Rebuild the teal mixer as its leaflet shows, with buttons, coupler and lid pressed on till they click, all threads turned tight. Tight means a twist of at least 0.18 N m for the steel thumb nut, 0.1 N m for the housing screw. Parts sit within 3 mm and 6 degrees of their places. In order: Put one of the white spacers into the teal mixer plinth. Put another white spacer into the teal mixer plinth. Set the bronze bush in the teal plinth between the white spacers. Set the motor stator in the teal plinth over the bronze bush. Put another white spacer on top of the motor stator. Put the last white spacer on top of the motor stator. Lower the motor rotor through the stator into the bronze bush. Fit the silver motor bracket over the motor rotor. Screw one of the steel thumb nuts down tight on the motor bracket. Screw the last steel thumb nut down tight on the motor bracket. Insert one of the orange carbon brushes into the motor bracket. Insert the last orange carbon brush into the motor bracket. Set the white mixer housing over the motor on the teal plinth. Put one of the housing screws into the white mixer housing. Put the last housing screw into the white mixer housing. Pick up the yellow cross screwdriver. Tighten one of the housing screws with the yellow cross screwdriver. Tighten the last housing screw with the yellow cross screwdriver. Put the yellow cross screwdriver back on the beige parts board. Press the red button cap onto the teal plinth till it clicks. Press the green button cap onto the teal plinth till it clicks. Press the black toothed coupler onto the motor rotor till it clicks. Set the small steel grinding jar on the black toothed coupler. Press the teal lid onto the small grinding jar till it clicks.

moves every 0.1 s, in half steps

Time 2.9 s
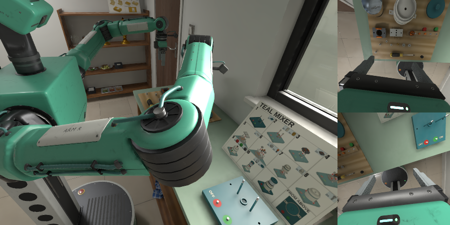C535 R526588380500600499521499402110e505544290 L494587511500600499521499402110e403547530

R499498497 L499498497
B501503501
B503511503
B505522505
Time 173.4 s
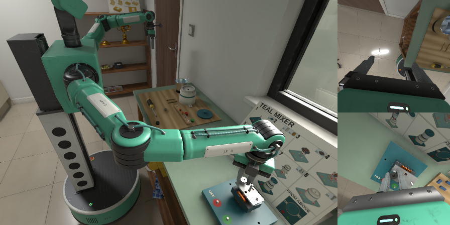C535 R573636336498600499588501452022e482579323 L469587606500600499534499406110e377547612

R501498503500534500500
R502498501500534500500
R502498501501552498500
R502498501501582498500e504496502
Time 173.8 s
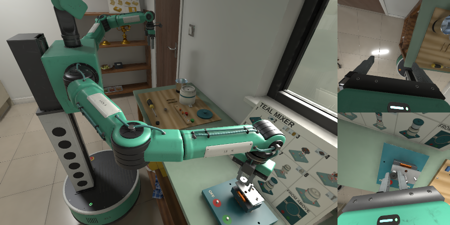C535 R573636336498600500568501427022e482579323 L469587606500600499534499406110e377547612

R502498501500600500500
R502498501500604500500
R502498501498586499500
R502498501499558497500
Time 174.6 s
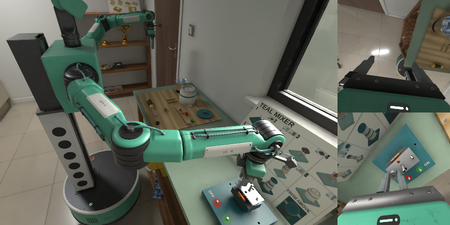C535 R573636336498600501473500404022e482579323 L469587606500600499534499406110e377547612

R503498499498552499500e504492502
R503498499500582500500
R503498499498600499500
R503498499498606499500
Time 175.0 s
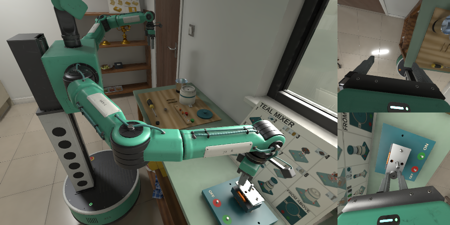C535 R573636336498600501425499433022e482579323 L469587606500600499534499406110e377548612

R503498499499606497500
R501498498499604497500
R501498498498586499500e504496502
R501498498498558499500
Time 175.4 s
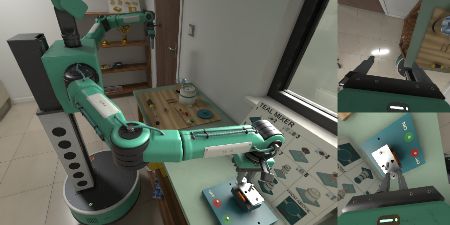C535 R573636336499600500400499502022e481579322 L469587606500600499534499406110e377548612

R501498498499540497500
R501498498501536498500
R501498498500536500500
R501498498498534499500
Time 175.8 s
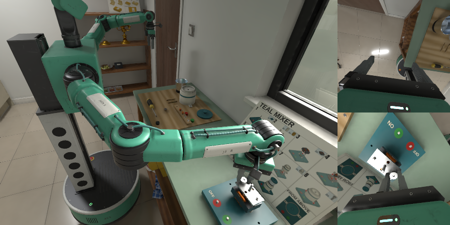C535 R573636336499600500405499531022e481579323 L469587606500600499534499406110e377548612

R501498498498552499500
R501498498498582499500
R501498498498572499500
R499498497501534498500e502494501
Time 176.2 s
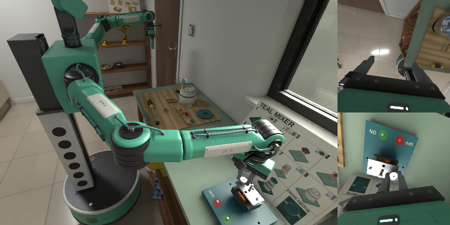C535 R573636336499600499430500571022e482579323 L469587606500600499534499406110e377548612

hold
hold
R501498498498500499505
hold
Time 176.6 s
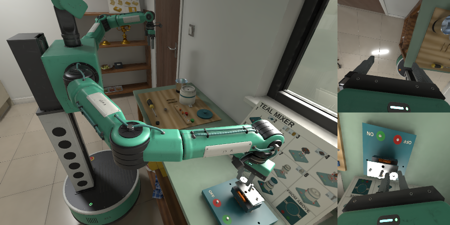C535 R574636336500600500433500574027e481578323 L469587606500600499534499406110e377547612

R498498499500498500500
R496498500500470500500
R496496500501428498500
R497496501501402498500
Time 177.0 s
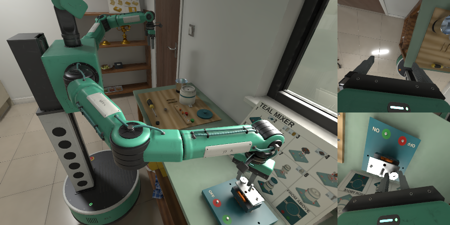C535 R574636336500600500416500554027e481579322 L469587606500600499534499406110e377547612

R498498499500396500500
R500498500498396499500
R497498501501396498500e503496504 Le505498498
R497498501501394498500
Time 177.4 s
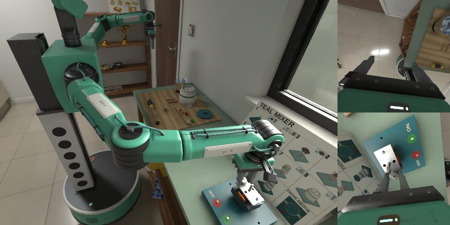C535 R574636336500600500402500478027e481579322 L469587606500600499534499406110e377547612

R498496499500394500500
R497498501500396500500
R497498501501396498500
R497496501501394498500e504496502
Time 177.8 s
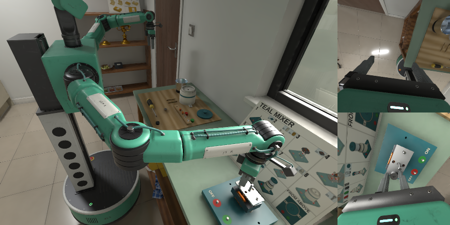C535 R574636336500600501448501414027e481579322 L469587606500600499534499406110e377547612

R497496501498394499500
R497496501498396499500
R497498501500396500500
R498498499500394500500
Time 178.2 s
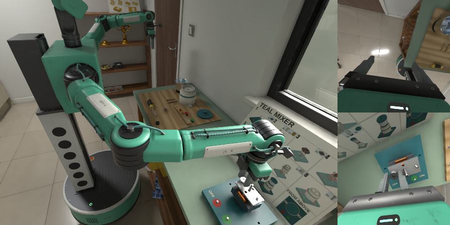C535 R574636336500600501526501403027e481579322 L469587606500600499534499406110e377547612

R498498499501394498500e505496503
R497498501501396498500
R497496501500396500500
R497498501500394500500
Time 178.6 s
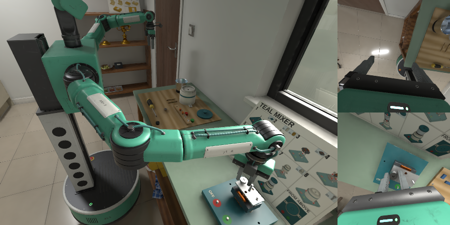C535 R574636336499600501587501452027e482579323 L469587606500600499534499406110e377547612

R498498499501394498500
R498498499499396497500e502496501
R497496501499396497500
R497496501500394500500
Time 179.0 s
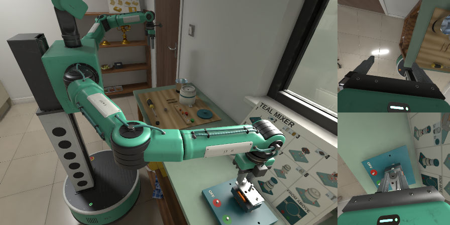C535 R574636336499600500596501529027e482579323 L469587606500600499534499406110e377547612

R498498499500394500500
R498498499501396498500
R497498501501396498500e502496501
R497496501498422499500
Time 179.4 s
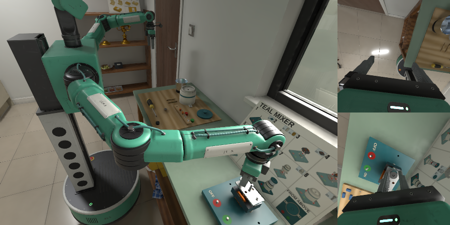C535 R574636336499600500545500589027e482579323 L469587606500600499534499406110e377547612

R497496501498466499500
hold
R498498499500500500493
hold
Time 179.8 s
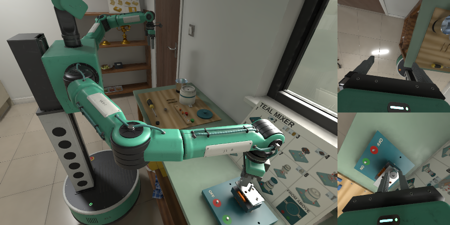C535 R574636336499600499531501595027e482578323 L469587606500600499534499406110e377547612

hold
hold
hold
R497498501500528500500
R497498501500572500500
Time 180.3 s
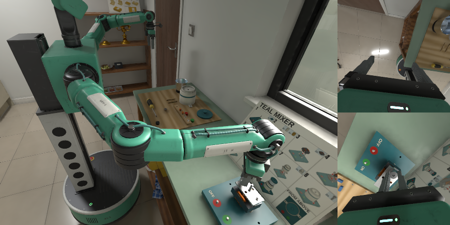C535 R574636336499600499539501592022e482579323 L469587606500600499534499406110e377547612

R497498501500598500500
R497498501500604500500e504496502
R497498501500604500500
R499498502500606500500
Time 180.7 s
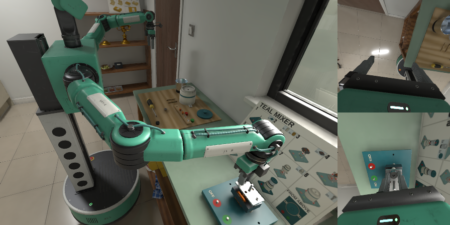C535 R573636336499600500592501539022e482578323 L469587606500600499534499406110e377547612

R499498502502606501500
R499498502500604500500
R501498503500586500500
R501498503500558500500e507494504
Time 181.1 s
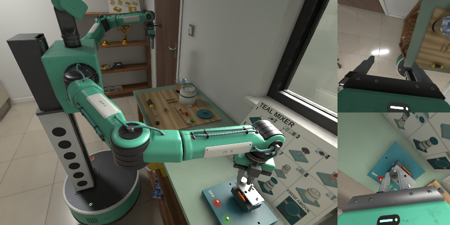C535 R573636336499600500594501466022e481579323 L469587606500600499534499406110e377547612

R501498503500542500500
R501498503501536498500
R501498503501534498500
R501498503501534498500
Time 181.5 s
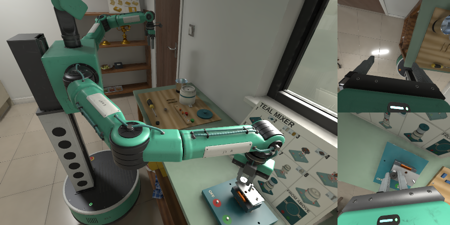C535 R573636336499600500580501440022e481578322 L469587606500600499534499406110e377547612

R503498504500552500500
R504498502500582500500
R504498502501600498500
R504498502501604498500e502496501
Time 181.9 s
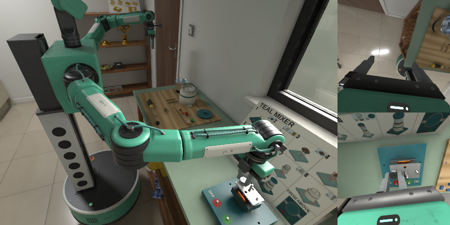C535 R573636336499600500535501406022e481579323 L469587606500600499534499406110e377547612

R504498502501604498500
R504498500501606498500
R503498499500606500500
R503498499498606499500
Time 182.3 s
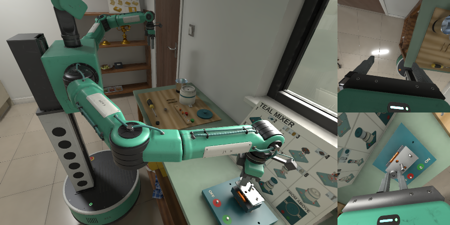C535 R573636336499600501457500410022e481579323 L469587606500600499534499406110e377547612

R503498499499606497500e504496502 Le503498499
R503498499499606497500
R503498499501606498500
R503498499501604498500
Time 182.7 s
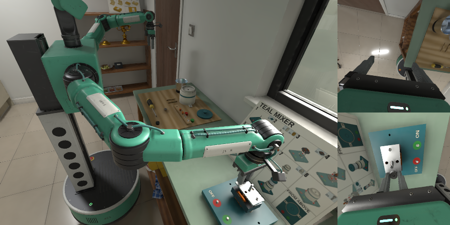C535 R573636336500600500405500469022e481579322 L469587606500600499534499406110e377547612

R501498498500606500500
R501498498498606499500e504496502
R501498498498606499500
R501498498500606500500
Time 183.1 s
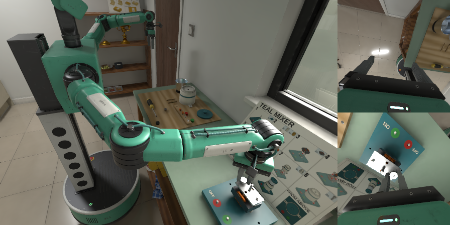C535 R573636336500600500412500547022e481578322 L469587606500600499534499406110e377547612

R501498498500578500500
R501498498498534499500
hold
R499498497501500498500
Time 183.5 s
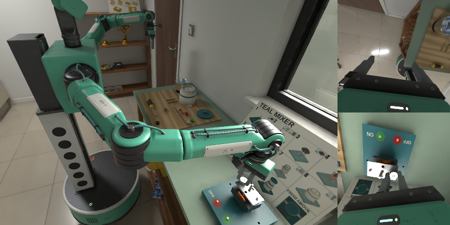C535 R573636336499600499434500575022e482579323 L469587606500600499534499406110e377547612

hold
R499498497498498499505
hold
hold
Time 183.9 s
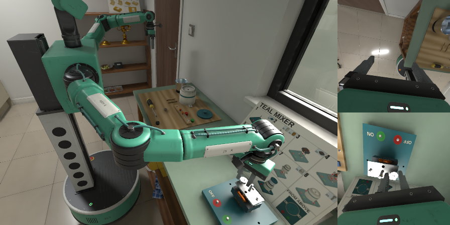C535 R574636336500600499433500575027e482579323 L469587606500600499534499406110e377547612

R498498499501472498500
R497498501501428498500
R497498501500402500500e505494503
R497498501500396500500
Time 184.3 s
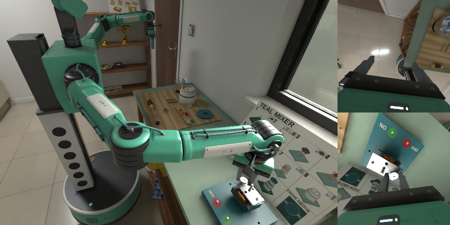C535 R574636336500600499407500538027e481578322 L469587606500600499534499406110e377547612

R499496502500396500500
R497498501500394500500
R498498499502394501500
R496496498502394501500
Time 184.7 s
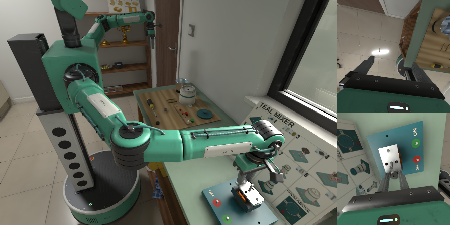C535 R574636336500600500409500459027e482579323 L469587606500600499534499406110e377547612

R497496501501394498500e504496502
R497498501501394498500
R497498501500396500500
R497498501500396500500
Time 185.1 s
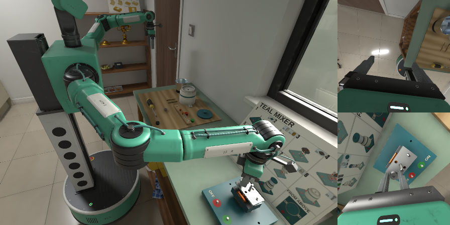C535 R574636336499600500466500406027e482579323 L469587606500600499534499406110e377547612

R497498501500394500500
R498498499500394500500e504496504
R498496499501394498500
R497496501501394498500
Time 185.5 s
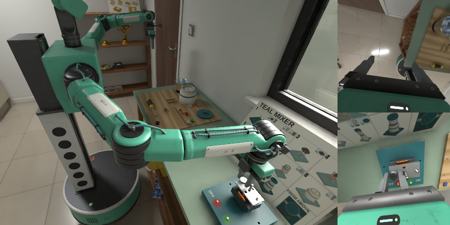C535 R574636336499600500545501411027e482579323 L469587606500600499534499406110e377547612

R497498501500394500500
R497498501500396500500
R498498499500396500500e505494503
R498498499501394498500
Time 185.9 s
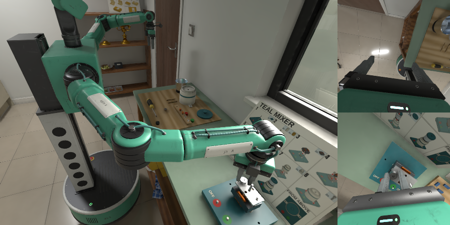C535 R574636336498600500595502470027e482579323 L469587606500600499534499406110e377547612

R497496501501394498500
R497498501498396499500
R498498499500394500500
R498498499501394498500e504494500
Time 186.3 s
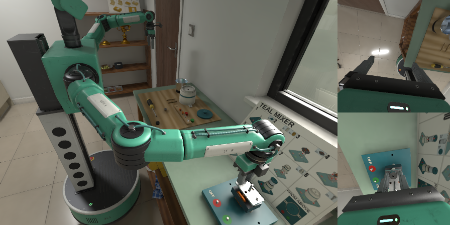C535 R574636336499600499588502548027e482579323 L469587606500600499534499406110e377547612

R497498501501394498500
R497496501500396500500
R497498501500424500500
R497498501500466500500
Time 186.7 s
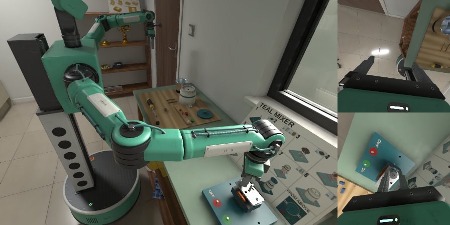C535 R574636336499600499534501594027e482578323 L469587606500600499534499406110e377547612

hold
R498496499500500500493
hold
hold
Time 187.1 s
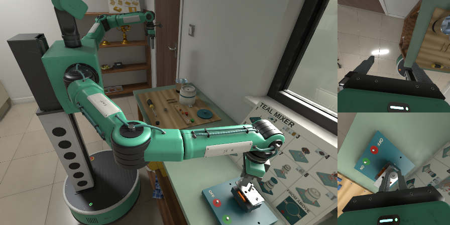C535 R574636336499600499531501595022e482579323 L469587606500600499534499406110e377547612

R497498501501528498500
R497498501500572500500
R497498501500598500500
R497498501500604500500e505496503
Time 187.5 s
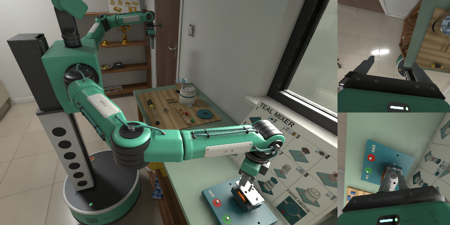C535 R574636336499600499569501572022e482579323 L469587606500600499534499406110e377547612

R497498501500604500500
R499498502500606500500
R499498502499606502500
R499498502499606502500
